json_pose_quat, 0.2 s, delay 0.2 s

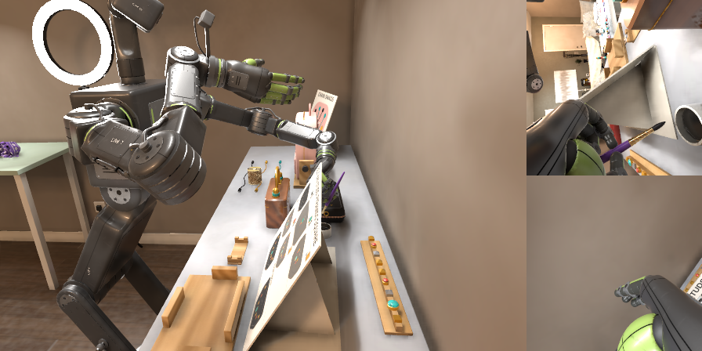R 411 -20 509, 45 89 -2, 82 -42 -38, 96, tips 15 -12 123, 21 106 124, 4 106 125, -13 107 122, -28 104 102. L 528 108 126, 51 -59 -62, 72 69 -6, 0, tips 19 -35 107, 19 -54 108, 7 -45 63, -10 -43 56, -22 -42 51. Base. Camera 557 -863 577, -21 91 -35, 98 21 -5
{"right": {"position": [0.411, -0.020, 0.509], "rotation": [0.476, -0.668, -0.247, -0.516], "gripper": 0.096, "thumb": [0.015, -0.012, 0.123], "index": [0.021, 0.106, 0.124], "middle": [0.004, 0.106, 0.125], "ring": [-0.013, 0.107, 0.122], "little": [-0.028, 0.104, 0.102]}, "left": {"position": [0.528, 0.108, 0.126], "rotation": [0.389, 0.344, 0.832, -0.195], "gripper": 0.000, "thumb": [0.019, -0.035, 0.107], "index": [0.019, -0.054, 0.108], "middle": [0.007, -0.045, 0.063], "ring": [-0.010, -0.043, 0.056], "little": [-0.022, -0.042, 0.051]}, "base": [0.000, 0.000, 0.000]}

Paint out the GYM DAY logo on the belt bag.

{"right": {"position": [0.412, -0.020, 0.508]}, "left": {"position": [0.536, 0.150, 0.148], "rotation": [0.396, 0.300, 0.850, -0.175], "thumb": [0.019, -0.041, 0.105], "index": [0.021, -0.047, 0.103], "ring": [-0.011, -0.042, 0.057]}}
